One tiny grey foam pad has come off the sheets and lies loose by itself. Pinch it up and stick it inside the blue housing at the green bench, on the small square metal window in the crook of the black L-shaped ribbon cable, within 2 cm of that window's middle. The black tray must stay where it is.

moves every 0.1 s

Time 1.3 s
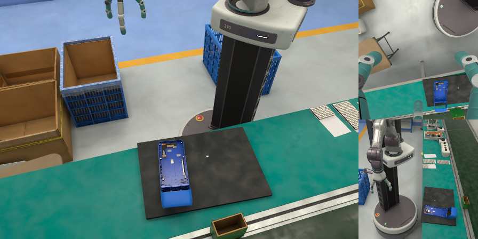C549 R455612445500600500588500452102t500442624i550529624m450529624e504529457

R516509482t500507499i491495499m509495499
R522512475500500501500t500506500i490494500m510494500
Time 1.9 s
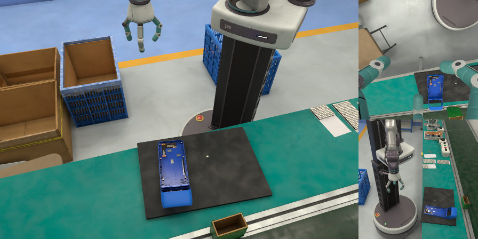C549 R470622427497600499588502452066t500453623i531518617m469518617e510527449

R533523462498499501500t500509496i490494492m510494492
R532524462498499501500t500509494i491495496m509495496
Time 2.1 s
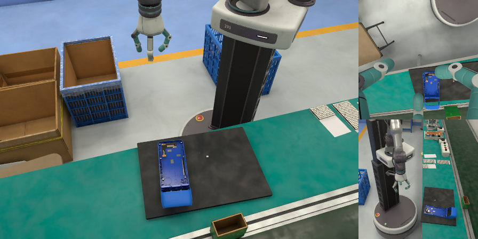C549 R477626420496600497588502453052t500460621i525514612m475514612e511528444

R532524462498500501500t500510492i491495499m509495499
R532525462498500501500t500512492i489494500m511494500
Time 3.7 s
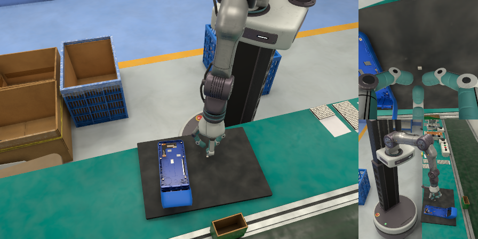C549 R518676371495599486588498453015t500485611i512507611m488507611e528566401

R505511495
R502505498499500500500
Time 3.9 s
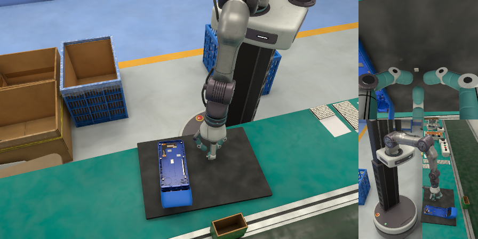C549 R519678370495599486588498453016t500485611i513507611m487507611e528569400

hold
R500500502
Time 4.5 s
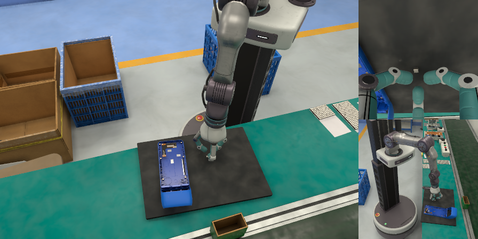C549 R518679369495599485588497453017t500485611i513508611m487508611e529570400

R496510500
R497510500
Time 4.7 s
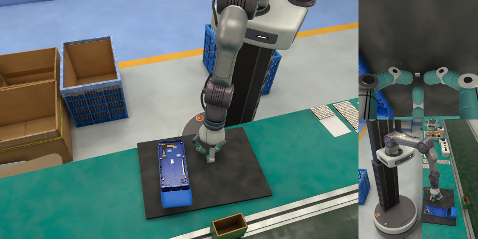C549 R518681369495599486588498453017t500485611i513508611m487508611e528572400

R498509501
R499507501
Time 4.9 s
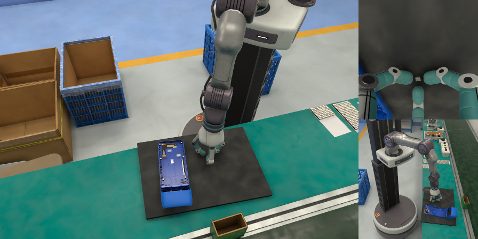C549 R517683369495599485588498453017t500485611i513508611m487508611e528574399

R499505502
R500504502
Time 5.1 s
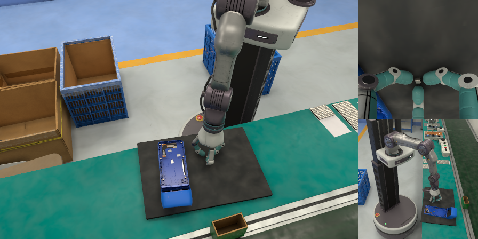C549 R518684369495599485588498453016t500485611i512507610m487508611e528575399

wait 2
Ri502501502
Rt500499501i502501503
Ri503502503
Rt500504501i498499502m504498500
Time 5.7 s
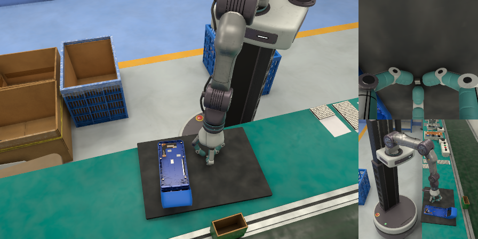C549 R518684369495599485588498453015t500485611i512507610m487508611e528575399

R499501501
Rt500504501i497498502m504497500
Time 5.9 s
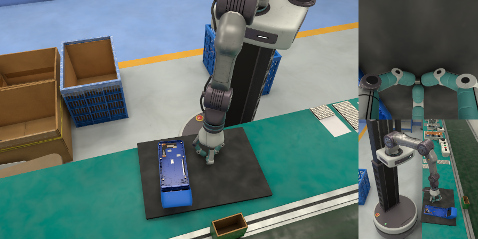C549 R518684369495599485588498453009t500489611i510506610m490506611e528575399

Rt500504500i497498501m505497500
Rt500504500i497498501
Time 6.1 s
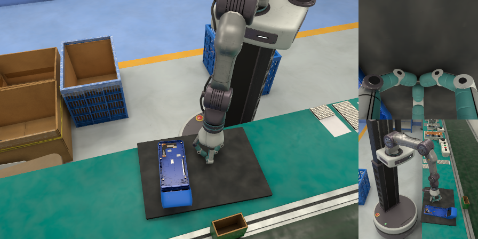C549 R518684369495599485588498453005t500491611i508505610m492505612e528575399

R499500501t500499500i497498501m505497500
Rt500500499i500500501m502499498
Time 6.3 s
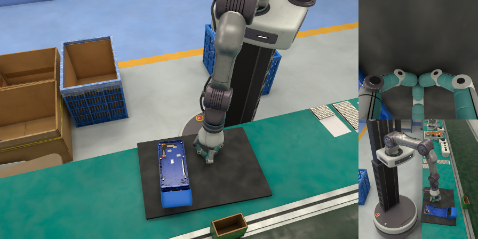C549 R517684369495599485588498453004t500490611i507504611m493504612e528575399

R500501501t500502498i497498498m505497496
Rt500506496i495497495m507496493
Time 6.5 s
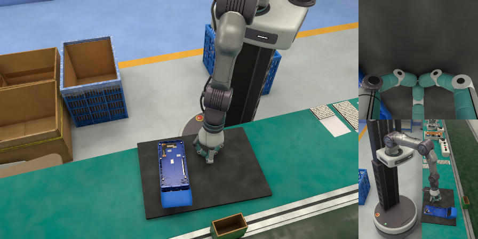C549 R518684369495599485588498453003t500491610i507504610m493504611e528575399

Rt500504497i496497496m505497495
Rt500504498m505497496
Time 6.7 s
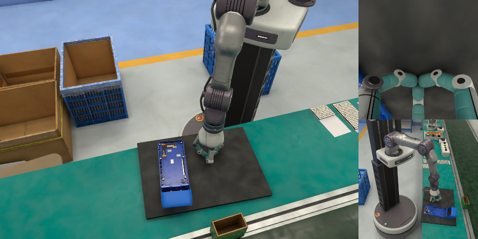C549 R518684369495599485588498453003t500491610i507504610m493504611e528575399

Rm506496495
Rt500504498i494496496
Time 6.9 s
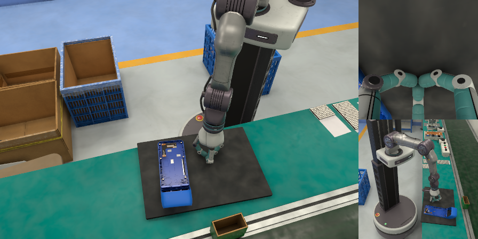C549 R518684369495599485588498453003t500491610i507504610m493504611e528575399

Ri494496496
hold
R499501501
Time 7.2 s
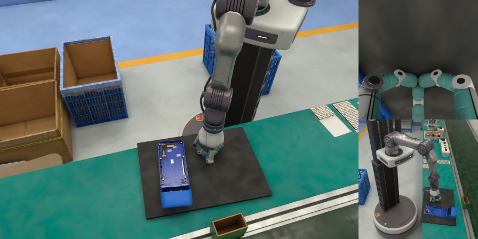C549 R518684369495599485588498453003t500491610i507504610m493504611e528575399

hold
hold
R500499500
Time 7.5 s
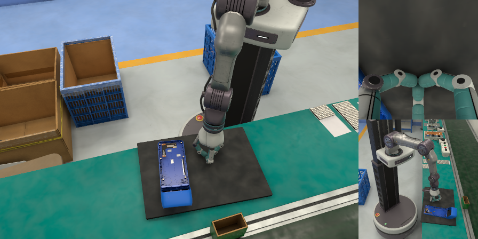C549 R518684369495599485588498453003t500491610i507504610m493504611e528575399

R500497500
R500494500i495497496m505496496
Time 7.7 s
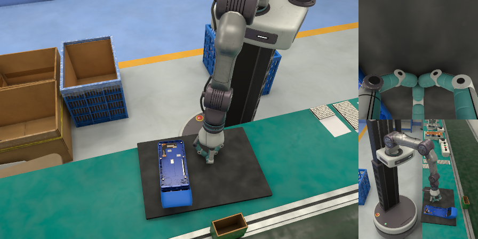C549 R518683369495599485588497453003t500491610i507504610m493504611e528575399

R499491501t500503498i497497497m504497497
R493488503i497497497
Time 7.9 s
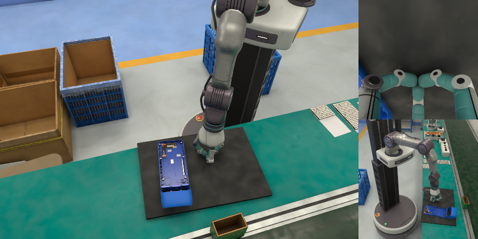C549 R518682369495599485588498453003t500491611i507504610m493504611e528573399

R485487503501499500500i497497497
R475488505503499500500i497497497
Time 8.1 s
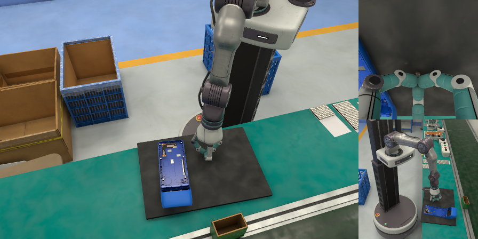C549 R515679369495599486589498454000t500493609i505503609m495503610e526571400

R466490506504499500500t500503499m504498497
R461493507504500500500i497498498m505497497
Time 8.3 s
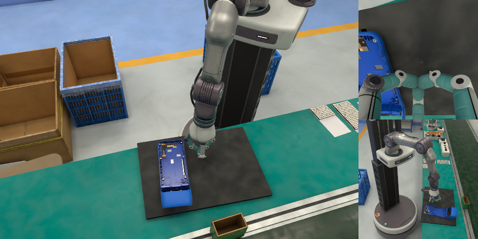C549 R509677370495599489589499454000t500493609i505503609m495503610e522570402

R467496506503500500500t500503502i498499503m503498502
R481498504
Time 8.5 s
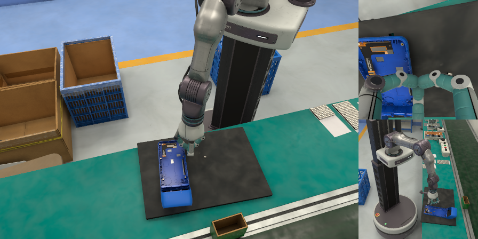C549 R502677371495599491589500454000t500493610i506503610m495503610e518571404

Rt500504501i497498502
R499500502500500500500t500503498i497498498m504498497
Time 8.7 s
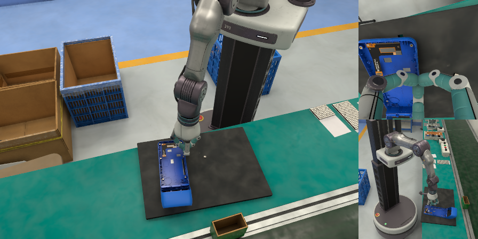C549 R500676372495600491589500454000t500494613i506503613m495503613e517571404

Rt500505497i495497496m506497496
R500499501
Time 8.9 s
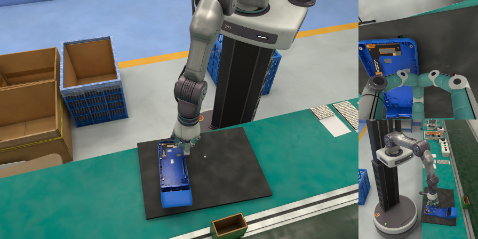C549 R500677372495600492589500454000t500494613i505503612m495503613e517571404

hold
R503500500499501500500t500503497i497499497m504498496
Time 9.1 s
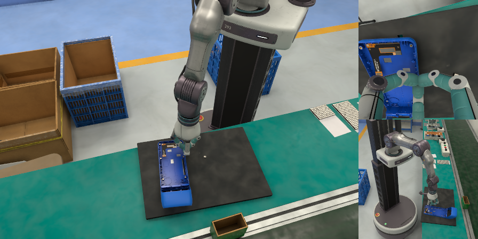C549 R500676372495600492589500454000t500494613i505503612m495503613e517571404

R506502500499502500500t500497498i503501499m498501498
R512502499499504500500t500492498i507504499m493504498
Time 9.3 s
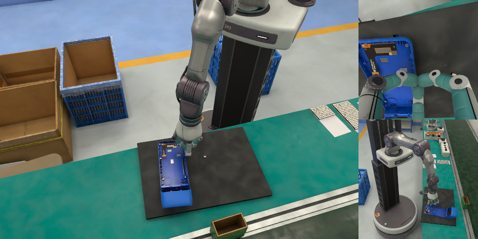C549 R502677371495599491588500453001t500492611i506504611m494503612e518571404

R516501498498506500500t500491499i508504500m492505499
R518501498497507500500
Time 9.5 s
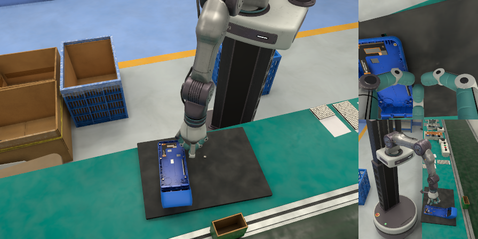C549 R505677371495599490586499449013t500486611i511506611m489506611e520571403

R519502498497507499500
R519502499497507499500
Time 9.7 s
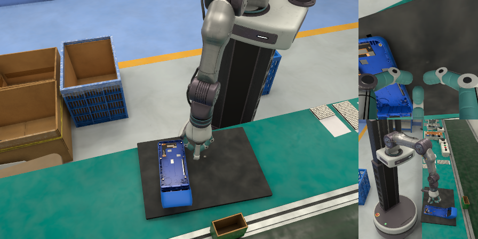C549 R509678370495599488583498445017t500485611i513507611m487508611e522571402

R519502499497507499500
R516501498498506499500
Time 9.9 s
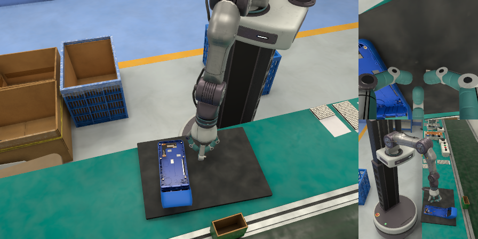C549 R513678370495599486580496441017t500484611i513508612m487508611e524570401

R513501499499505499500
R508500500499503499500
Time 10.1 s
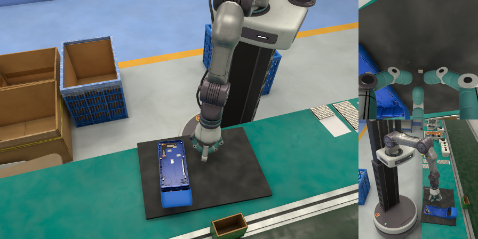C549 R515679369495599486578495438018t500484611i513508612m486508611e526570400

hold
hold
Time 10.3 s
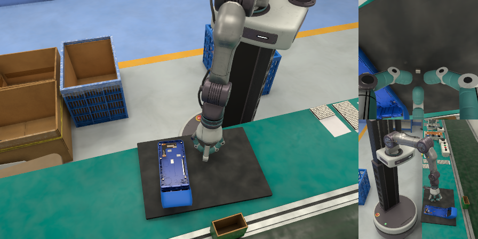C549 R516679369495599486578495438018t500484611i513508612m486508611e527570400

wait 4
R499499502
hold
hold
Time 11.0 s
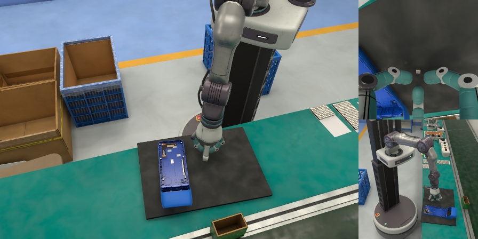C549 R516679369495599486578495438018t500484611i513508612m486508611e527570400

hold
R499503501
R499506501
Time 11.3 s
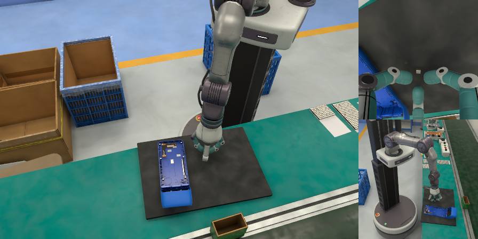C549 R516679369495599486578495438018t500484611i513508612m486508611e527571400

R499508501
R500509501
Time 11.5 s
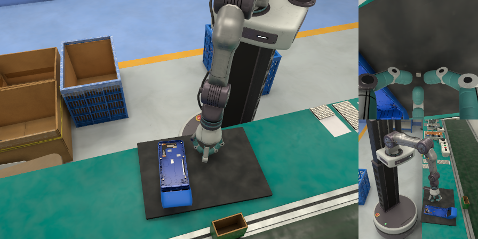C549 R516681369495599486578495438018t500484611i513508612m486508611e527572400

R500508501
R499507501
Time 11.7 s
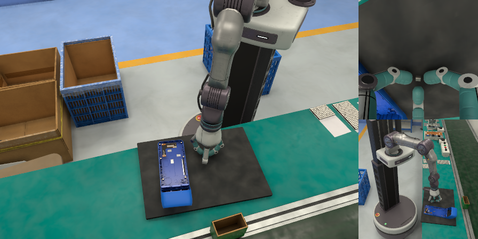C549 R516683369495599486578495438018t500484611i513508612m486508611e527574400

R499505501
R499503501
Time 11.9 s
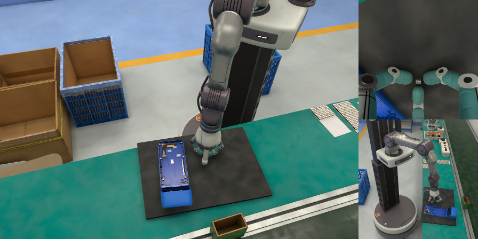C549 R516684369495599486578495438017t500484611i513507610m486508611e526575400

hold
hold
Rt500505500i497498501m504497500
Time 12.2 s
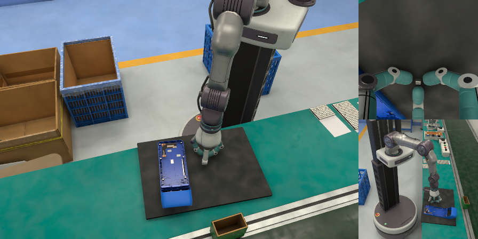C549 R516684369495599486578495438017t500485611i512507610m487508611e526575399

hold
Ri497498501m504497500
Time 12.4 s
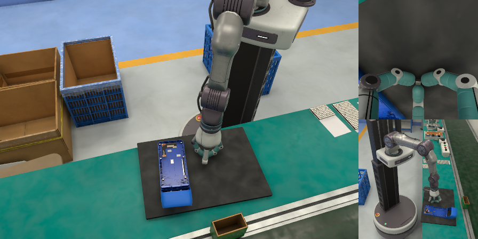C549 R516684369495599486578495438009t500489610i510505610m490506611e526575399

Rt500504501i497498501m505497500
Ri497498501
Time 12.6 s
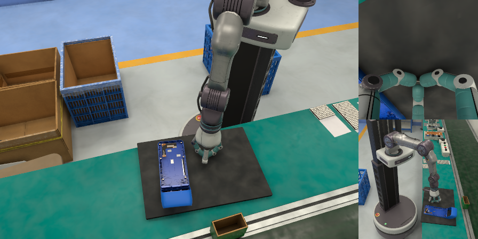C549 R516684369495599486578495438005t500491611i508505610m492505612e526575399

Rt500504501i497498501m505497500
Rt500500499i499500500m502499498
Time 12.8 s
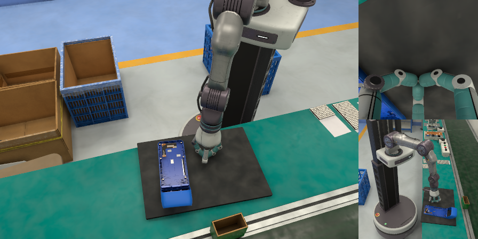C549 R516684369495599486578495438004t500492611i507504611m492504613e526575400

R500500500t500502498i497498497m505497495
hold
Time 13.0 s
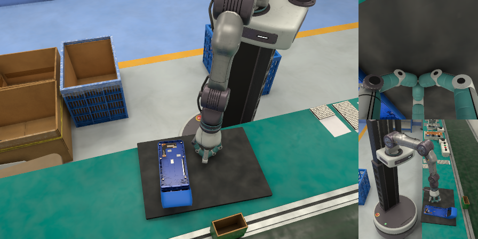C549 R516684369495599486578495438003t500491611i507504610m493504611e526575399

Rt500502498
R499501501m503498498
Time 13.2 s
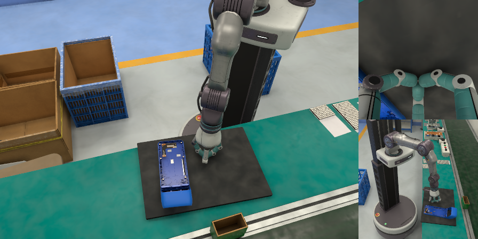C549 R516684369495599486578495438003t500491610i507504610m493504610e526575399

hold
Rt500503498i496497497m504498498
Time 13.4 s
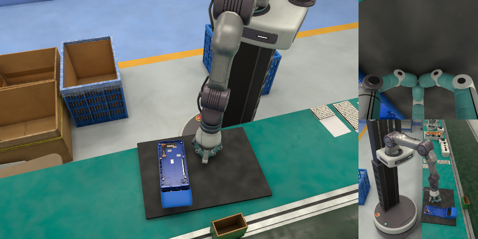C549 R516684369495599486578495438003t500491610i507504610m493504610e526575399

hold
hold
hold
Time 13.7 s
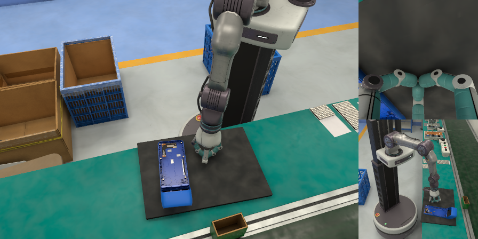C549 R516684369495599486578495438003t500491610i507504610m493504610e526575399

R499498501
R500496501
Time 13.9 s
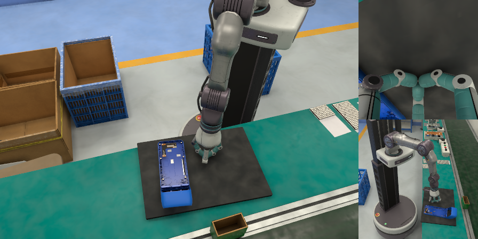C549 R516684369495599486578495438003t500491610i507504610m493504610e526575400

R500493501
R499491502t500504497i495496496m505497496
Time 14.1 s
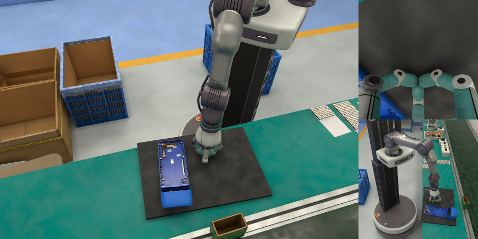C549 R516683369495599486578495438003t500491610i507504610m493504611e527574400

R493488503500498500500t500503499i497497498m503498498
R486487503501497501500t500503498i497497497
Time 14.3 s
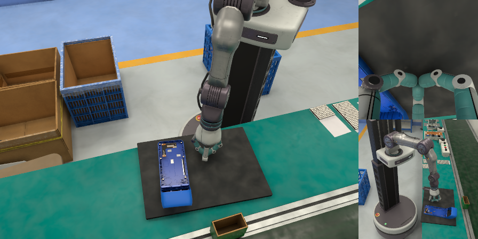C549 R515680370495599486579495438003t500491610i507504610m493504611e526572400

R477488505503494501500i497497497
R470491506504492500500i497497497
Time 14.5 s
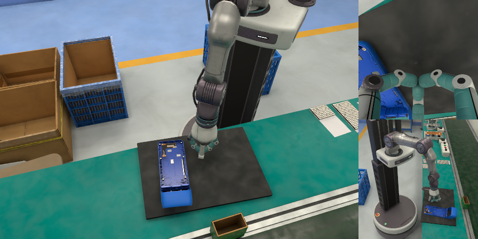C549 R511678370495599487581497441003t500491610i507504610m493504611e524570401

R465493508505491500500
R463496508504491500500
